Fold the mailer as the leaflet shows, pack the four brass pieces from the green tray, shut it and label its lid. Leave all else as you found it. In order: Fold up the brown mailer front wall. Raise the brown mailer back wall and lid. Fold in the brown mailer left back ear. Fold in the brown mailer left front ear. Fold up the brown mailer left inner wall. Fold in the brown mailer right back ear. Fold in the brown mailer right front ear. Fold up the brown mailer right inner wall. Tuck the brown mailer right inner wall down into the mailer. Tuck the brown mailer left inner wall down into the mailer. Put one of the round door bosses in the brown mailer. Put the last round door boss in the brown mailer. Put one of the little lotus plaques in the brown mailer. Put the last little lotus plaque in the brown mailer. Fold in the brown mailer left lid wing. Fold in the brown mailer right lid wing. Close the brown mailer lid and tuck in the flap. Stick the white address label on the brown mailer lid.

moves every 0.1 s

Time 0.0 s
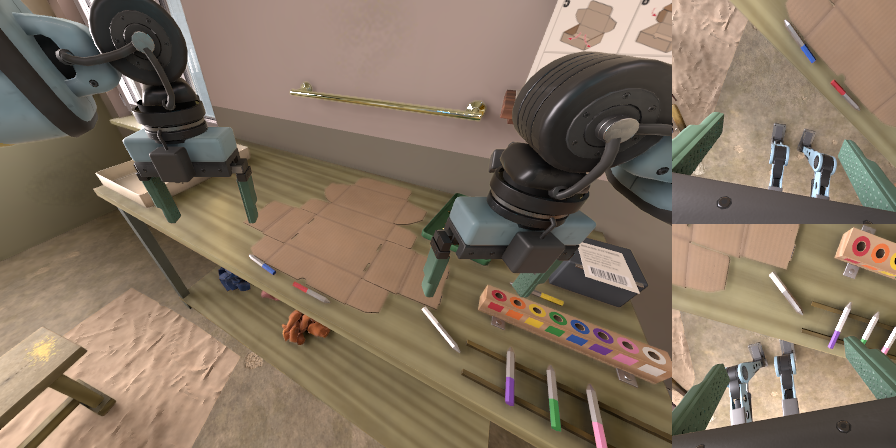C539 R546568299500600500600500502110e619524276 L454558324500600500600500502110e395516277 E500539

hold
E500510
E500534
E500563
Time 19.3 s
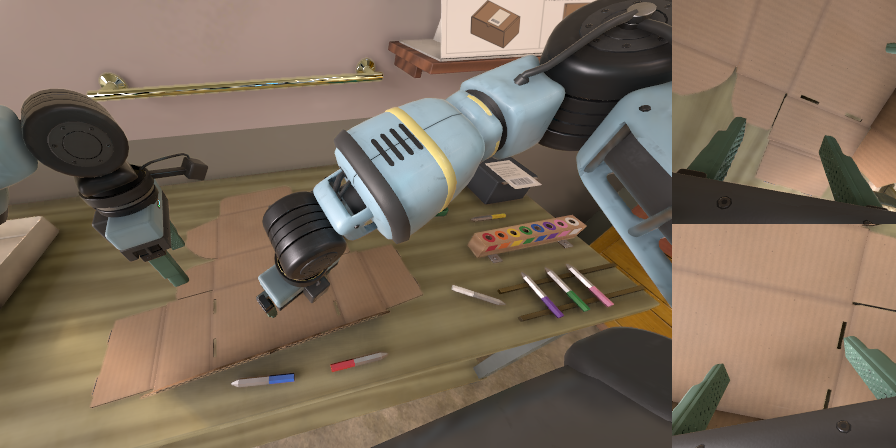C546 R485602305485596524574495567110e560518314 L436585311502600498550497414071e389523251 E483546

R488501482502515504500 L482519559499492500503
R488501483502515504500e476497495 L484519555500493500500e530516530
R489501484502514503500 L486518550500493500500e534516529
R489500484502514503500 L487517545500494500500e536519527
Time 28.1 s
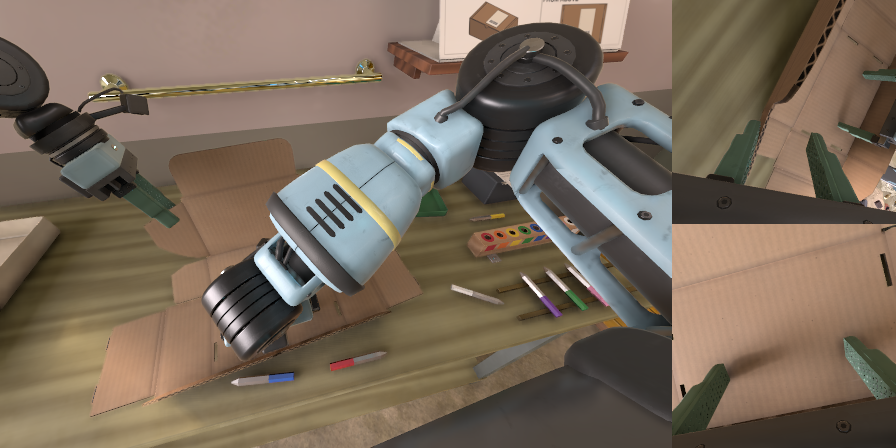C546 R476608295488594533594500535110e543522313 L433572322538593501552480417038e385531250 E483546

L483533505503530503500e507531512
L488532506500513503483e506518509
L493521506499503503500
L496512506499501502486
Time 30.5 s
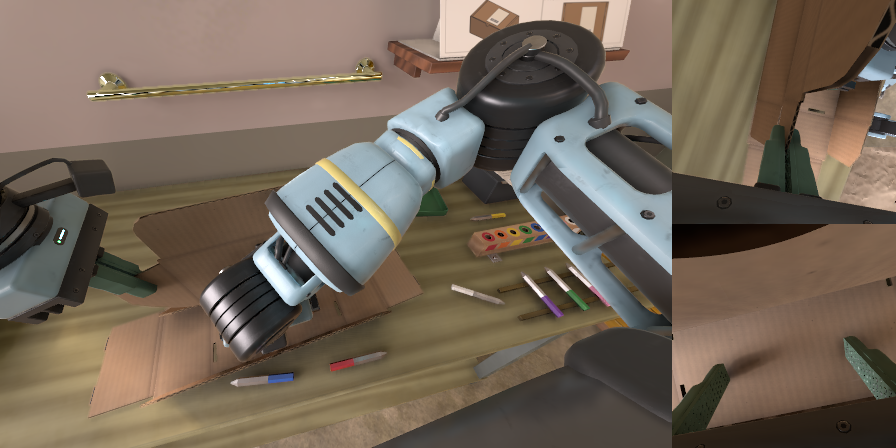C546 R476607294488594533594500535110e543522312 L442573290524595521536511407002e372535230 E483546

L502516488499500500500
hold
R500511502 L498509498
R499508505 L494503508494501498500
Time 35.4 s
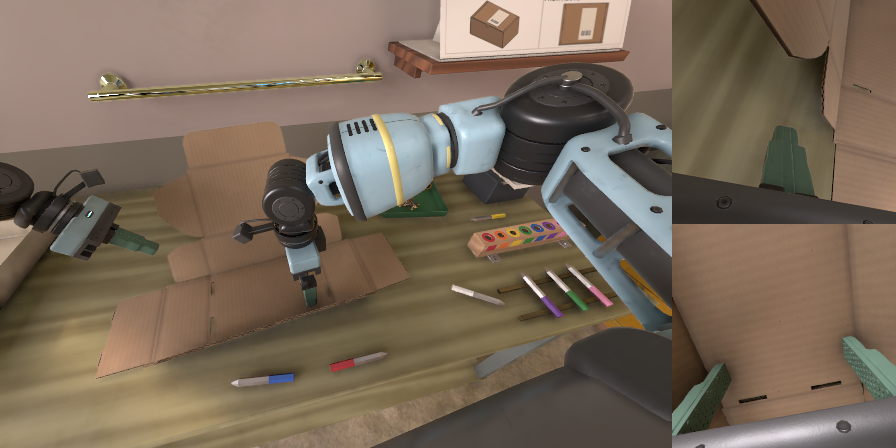C546 R485608317500600499466501594107e559530317 L408600327560579514536489407000e380555243 E483546

R496504514
R496504515
R496504514
R497504513
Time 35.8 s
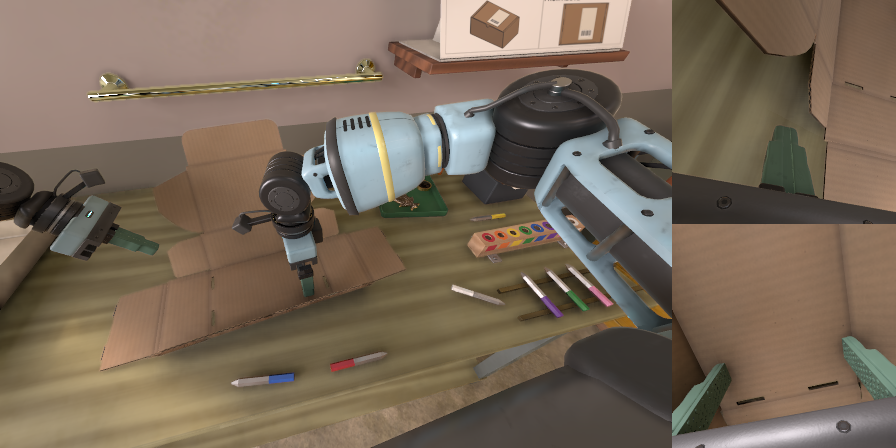C546 R484608322500600499466501594107e558531317 L408600327559579514536489407000e380555243 E483546

R498504509
R499504505
hold
hold
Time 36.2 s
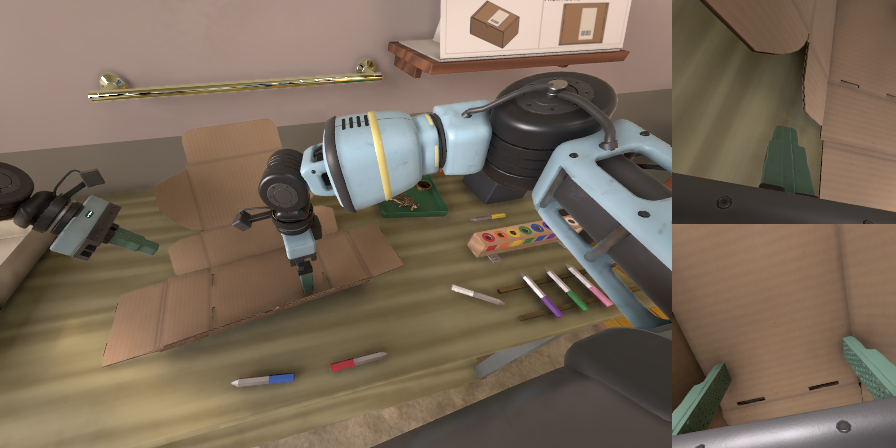C546 R483608323500600499466501594107e558532317 L408600327560579514536489407000e380555243 E483546

R499507501 L513505504
R499510500 L526509507500500499500
R499513499 L530511503
R499515499 L524509497501500500500
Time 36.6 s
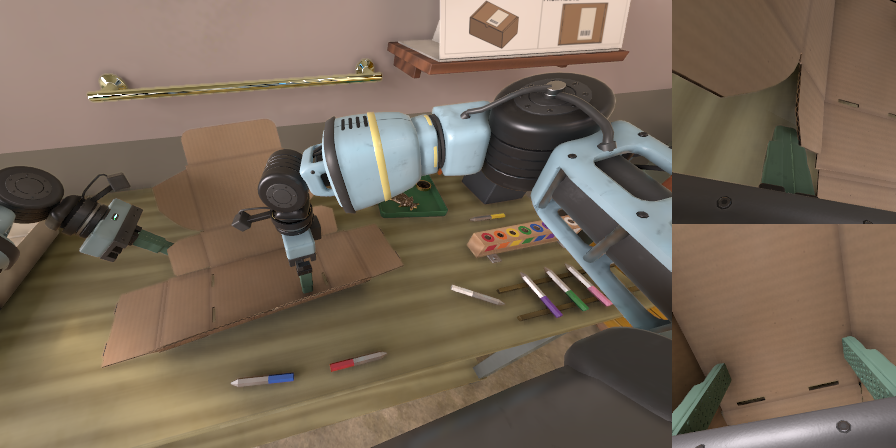C546 R483609323500600499466500594107e557532317 L418603328560579514536489407000e381557244 E483546

L519508487503500502500
L517508479506500503500
L521512472509500505500
L522514469513500507500e480500463
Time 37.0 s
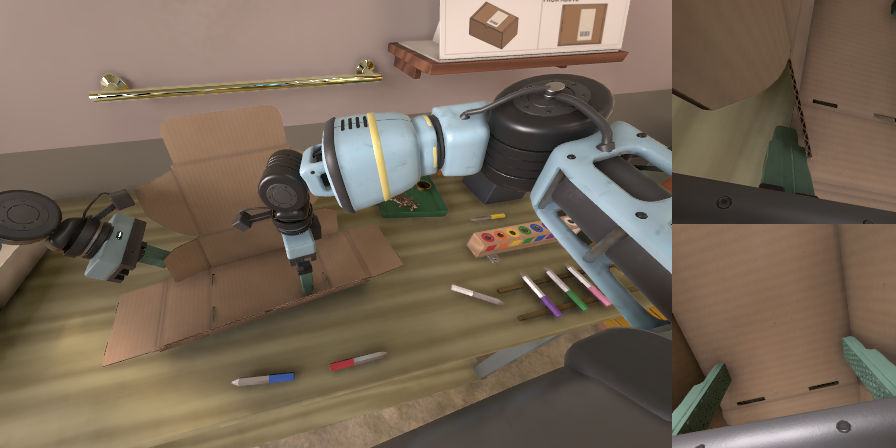C546 R483608323500600499466501594107e557532318 L425605319555580523537502407000e375558235 E483546

Re498502500 L524505476516500509500
R499515498 L524494482517499512500
L527492490513499514500
L527493498508498515500
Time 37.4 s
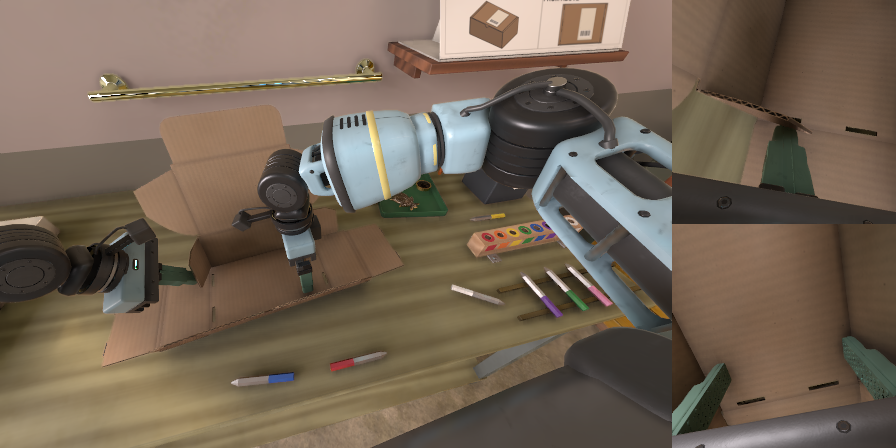C546 R483608323500600500466501594107e557531317 L436603313539582541535528411000e371555226 E483546

L525496506502496515500
L520499510499495515500
L515502512497495514500
L511505512496495512500
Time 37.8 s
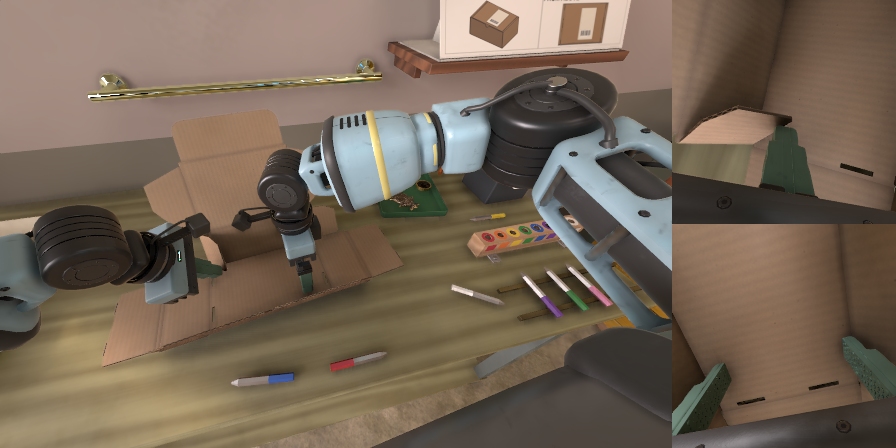C546 R483608323500600500466501594107e557531317 L444602316518589542534534413000e377553239 E483546

L506504509
L499502503
L483501490498501496500
L468502480495500493510
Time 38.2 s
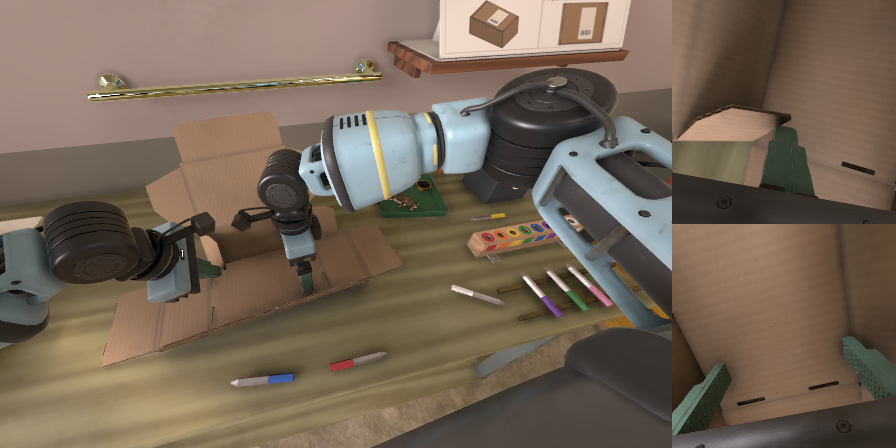C546 R483608323500600500466500594107e557531317 L441603314517590539535531412000e378553241 E483546

L462502477492493492507e478496463
L464502477489485493516e484494470
L468501475486476495500e489492478
L473499473485468496527
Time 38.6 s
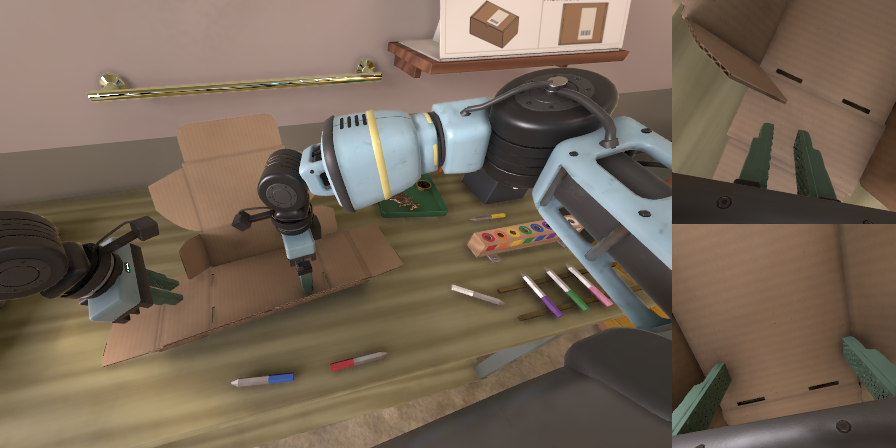C546 R483608323500600500466500594107e557531317 L427603303517594529560513421028e371550228 E483546

L478497471486462497500
L481496469487457498516
L485497467489455500500
L489498465492456501511
